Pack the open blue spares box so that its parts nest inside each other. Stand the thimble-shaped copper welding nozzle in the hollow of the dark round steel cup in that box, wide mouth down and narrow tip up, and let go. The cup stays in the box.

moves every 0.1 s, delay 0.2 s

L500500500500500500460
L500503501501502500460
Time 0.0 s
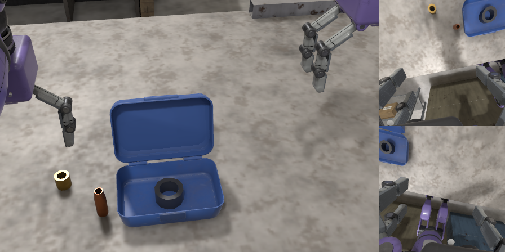C541 R559597399500600500599500514128e640552384 L432611373500600500599500514128e442581295

L501508503503506499460
L502513505505510498500
L502516507507513498460
L502516507509515498460
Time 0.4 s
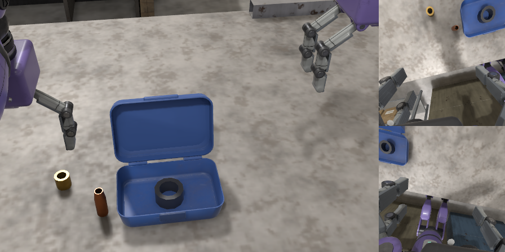C541 R559597399500600500599500514128e640552384 L433614374501600504600498505115e441582293

L502514507509516498464
L503513506509516498500
L502512506509516497500
L502512505509516497500
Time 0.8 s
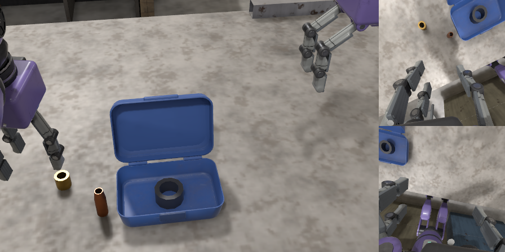C541 R559597399500600500599500514128e640552384 L434621378507599516598496481061e440584288

L502512505508515498500
L503511505508515498500
L502510505509516498500
L502511505509516498500
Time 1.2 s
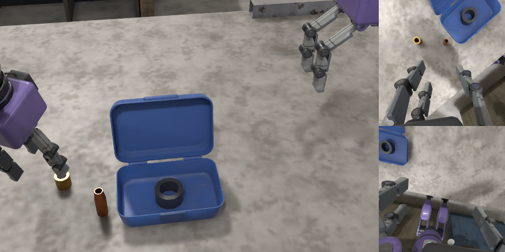C541 R559597399500600500599500514128e640552384 L435626380515596525590497457061e440586283

L503511505509516497500e500501495
L503511505509516497500e500500496
L502511504508515498500
L503510505508515498500
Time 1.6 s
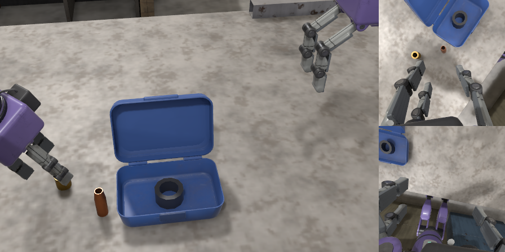C541 R559597399500600500599500514128e640552384 L436631382526591532577501436061e440587281

L503511505509516498500
L503512505509516498500
L504512505508516498500
L505513506508516498500
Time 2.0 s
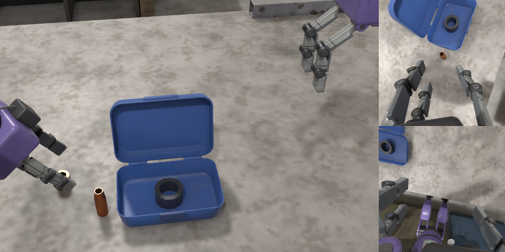C541 R559597399500600500599500514128e640551384 L437636384538585536559508420061e440588282

L505514506509515498500
L506515507509515498500
L508517507508515498500
L509517507505511498500
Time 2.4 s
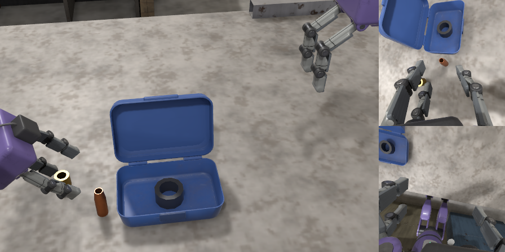C541 R559597399500600500599500514128e640551384 L440642387549579536539517409061e439588286

L508514506
L505508504
hold
hold
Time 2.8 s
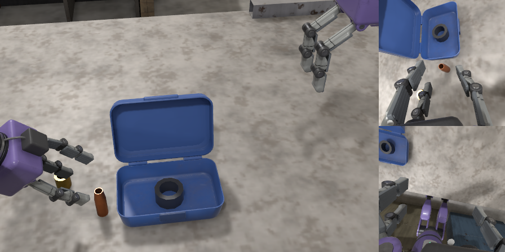C541 R559597399500600500599500514128e640551384 L443648390554577534530521407061e440587290

hold
L500501500501500500484
L502504501
L504508503
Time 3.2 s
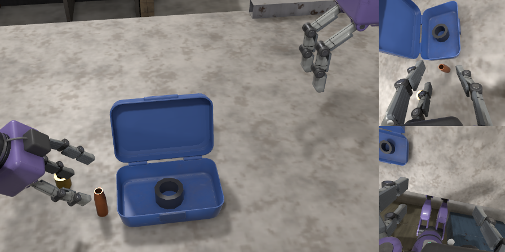C541 R559597399500600500599500514128e640551384 L443648390554576535530521407061e439588290

L508514507
L512519509
L513521509
L512518508500500501500
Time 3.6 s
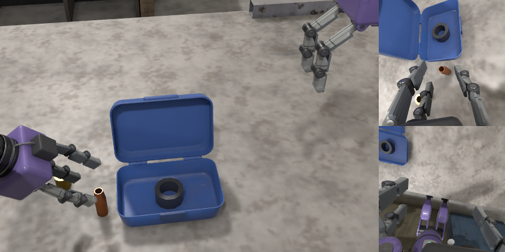C541 R559597399500600500599500514128e640551384 L447654392554576535530521407044e440587293

L509513506
L505508504
L502503502
L501501500
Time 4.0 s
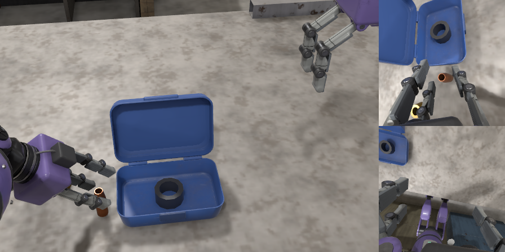C541 R559597399500600500599500514128e640551384 L451660395554577535529522407045e440586297

hold
L500500500500500500463
hold
hold
hold
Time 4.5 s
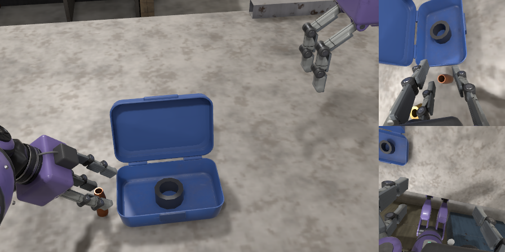C541 R559597399500600500599500514128e640551384 L451660395554577535529522407045e440586297

hold
hold
hold
hold
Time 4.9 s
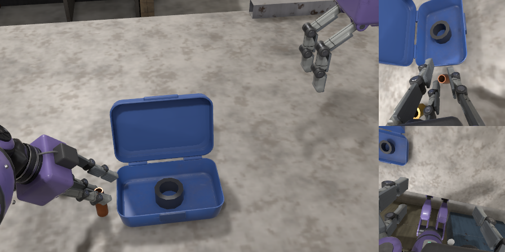C541 R559597399500600500599500514128e640552384 L451660395554577535529522407018e440586297

hold
hold
L500494500
L500487500
L501476500501499500500
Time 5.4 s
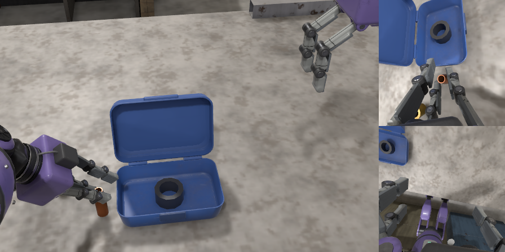C541 R559597399500600500599500514128e640552384 L451659395554577535529522407018e440586296

L504468501500497500500
L516468504500495500500e500499487
L530475508500494499500
L539488510500493499500
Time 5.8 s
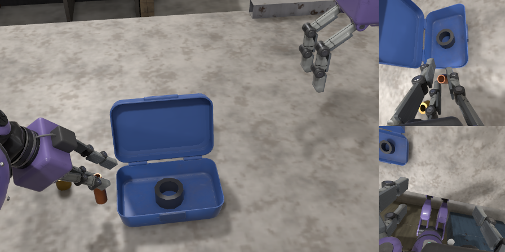C541 R559597399500600500599500514128e640552384 L454647396552577538534522409018e440587291

L543497512500493499500
L541504510500494499500
L536506509501495499500
L525505506
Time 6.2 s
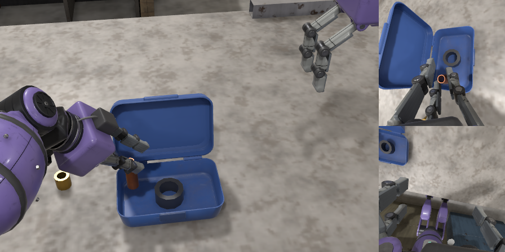C541 R559597399500600500599500514128e640552384 L471645401548577542543521412018e440586291

L515503503
L507502501
hold
L500500500
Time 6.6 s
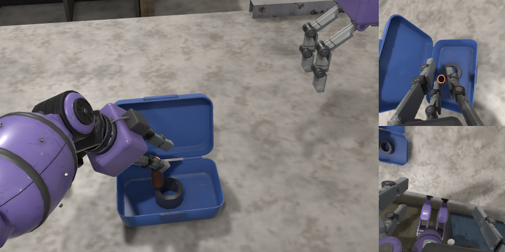C541 R559597399500600500599500514128e640552384 L479646402548576544545522414018e440586292

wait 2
L503500502
L507502503
L511507503499500501500
L511513503
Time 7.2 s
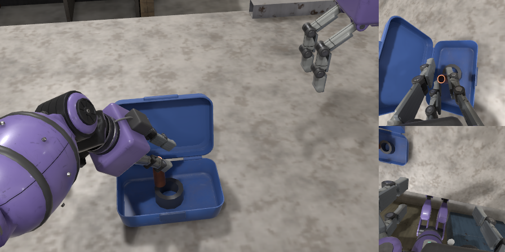C541 R559597399500600500599500514128e640552384 L481647403548576544545522414018e440586293

L507518503
L502521501500499500500
L500518499
L500514499
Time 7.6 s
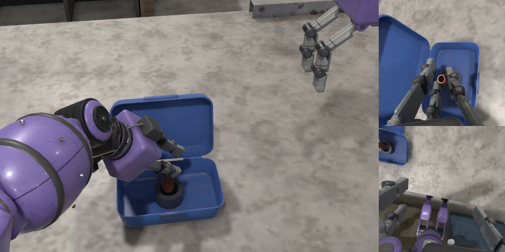C541 R559597399500600500599500514128e640552384 L484654404547577544545521414018e441585297

L500510500
L500507500
hold
hold
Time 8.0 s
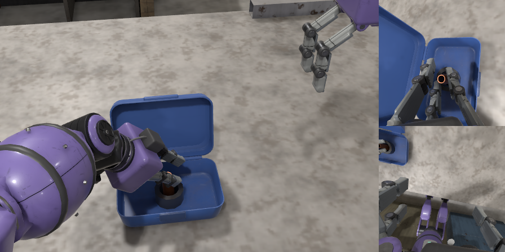C541 R559597399500600500599500514128e640552384 L484659404547577544546522414018e441585298

L500500500500500500526
hold
hold
hold
hold
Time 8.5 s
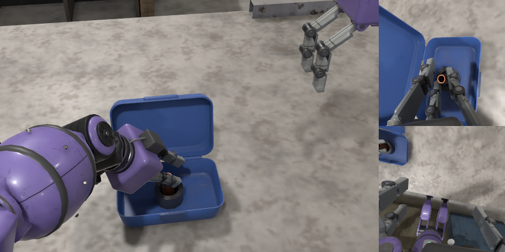C541 R559597399500600500599500514128e640552384 L484659404547577544546522414028e441585298

hold
L499500499
L498496498
L496491496
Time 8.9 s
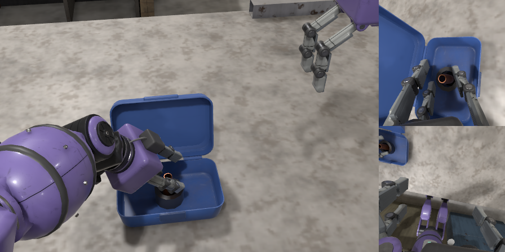C541 R559597399500600500599500514128e640552384 L484659404547577544546522414044e441585298

L492481493
L490472490
L490465490
L493462493e500500487
